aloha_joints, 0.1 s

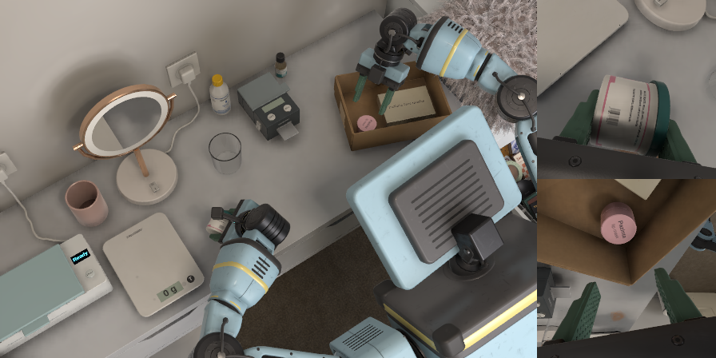R joints 154 17 -115 48 -34 92 93, 657 -128 133, -20 42 -88, -91 -41 0, 60. L joints -16 124 61 119 -114 79 96, 601 332 75, 58 27 -77, 51 -86 8, 52. Torso joints 182. Camera -57 564 1606, 41 -22 -89, -54 -84 -3
[-0.275, 2.158, 1.073, 2.070, -1.994, 1.370, 1.676, 0.48, 2.693, 0.305, -2.010, 0.832, -0.591, 1.610, 1.623, 0.55, 0.182]

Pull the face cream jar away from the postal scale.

[-0.274, 2.149, 1.085, 2.121, -1.958, 1.286, 1.595, 0.11, 2.693, 0.305, -2.011, 0.833, -0.591, 1.609, 1.624, 0.55, 0.182]
